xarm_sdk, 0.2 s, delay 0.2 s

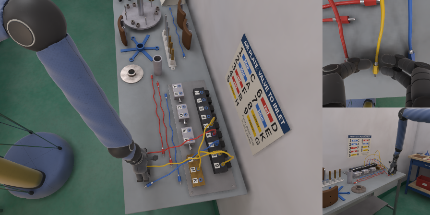R -50 -1009 8, 2 -12 -99, -99 -16 0, 21, tips 0 -22 159, 15 21 160, -15 21 160. Base. Camera -252 -1130 1041, 46 7 -88, 13 -99 -1
arm.set_servo_cartesian([-50.5, -1009.4, 8.1, 179.9, -7.2, -80.6])
arm.set_gripper_position(116)
arm.move_thumb(0.0, -22.4, 158.8)
arm.move_index(15.2, 20.9, 159.8)
arm.move_middle(-15.2, 20.8, 160.0)
base.move(0.0, 0.0, 0.0)

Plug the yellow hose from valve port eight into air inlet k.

arm.set_servo_cartesian([-50.5, -1009.8, 2.9, 179.9, -7.4, -80.6])
arm.set_gripper_position(117)
arm.move_thumb(0.0, -22.6, 158.6)
arm.move_index(15.2, 21.4, 159.9)
arm.move_middle(-15.2, 20.7, 159.9)
